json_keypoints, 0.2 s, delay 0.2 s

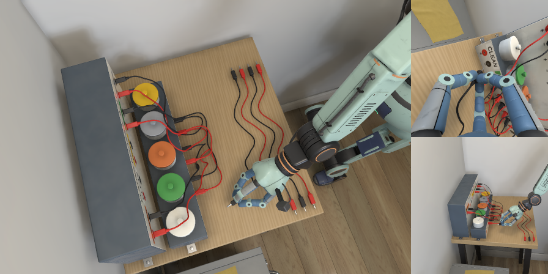R 568 242 92, 74 24 -63, 57 -73 39, 3, tips 0 -13 145, 2 1 140, -11 7 146. Camera 668 385 1026, -6 -33 -94, -97 22 -2
{"arm": {"points": [479.9, 213.6, 168.1, 562.0, 250.5, 88.0, 575.0, 233.9, 96.8], "thumb": [0.0, -12.8, 145.2], "index": [2.1, 1.2, 140.2], "middle": [-11.3, 6.8, 145.8]}}

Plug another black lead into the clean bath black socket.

{"arm": {"points": [508.8, 231.9, 138.0, 598.3, 246.8, 58.8, 605.8, 230.0, 66.6], "thumb": [0.0, -2.6, 140.0], "index": [0.2, -0.3, 139.4], "middle": [0.1, -5.1, 137.4]}}
